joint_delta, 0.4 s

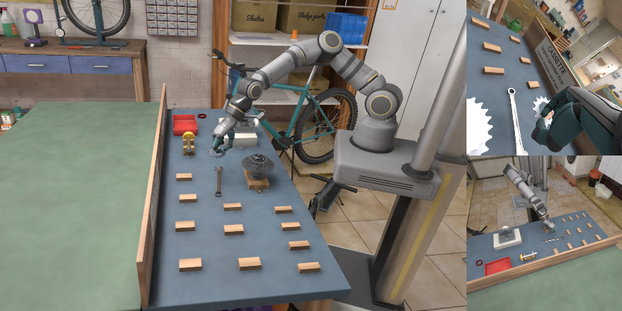R joints 17 52 57 89 -42 27 -7, 533 268 899, 1 0 -100, 58 82 1, 2, tips 15 28 90, 15 47 92, 6 37 53. Torso joints 532. Base. Camera 278 1112 1377, 22 -85 -48, -96 -28 6

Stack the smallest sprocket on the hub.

R731405672765556471403498t502510495i502492495m500500500 B500500500
